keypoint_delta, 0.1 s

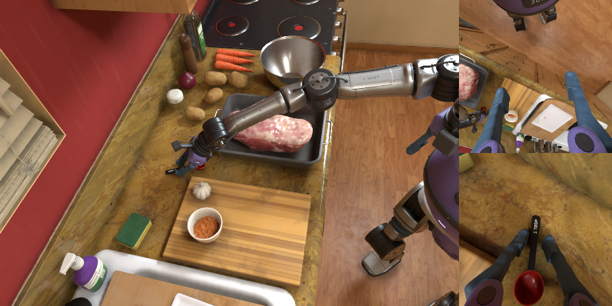R -265 927 657, -67 74 -3, -4 0 100, 26. L 330 576 369, 0 100 0, 51 0 -86, 100. Camera 946, -9 79 60, 99 11 0

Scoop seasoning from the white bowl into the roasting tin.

R497498501507505498503505489 L500500500
